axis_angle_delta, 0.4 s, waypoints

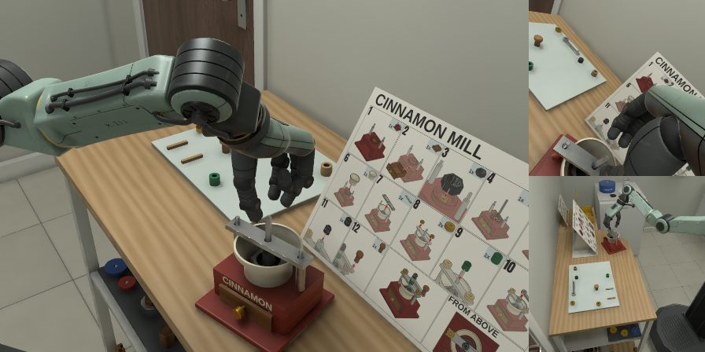R 480 -602 195, 0 0 -100, 99 16 0, 36, tips 19 29 148, 31 84 150, 8 84 150, -14 48 80. Base. Camera 47 -1087 668, 55 63 -55, 75 -66 0

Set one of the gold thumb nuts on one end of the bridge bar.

position: 0.0 0.0 1.0; rotation: 0.97 0.23 -0.02 0.3; gripper: 3.6; thumb: 0.0 -0.1 0.0; index: 0.0 0.0 0.0; middle: 0.0 0.0 0.0; ring: 0.0 0.0 0.0
base: 0.0 0.0 0.0
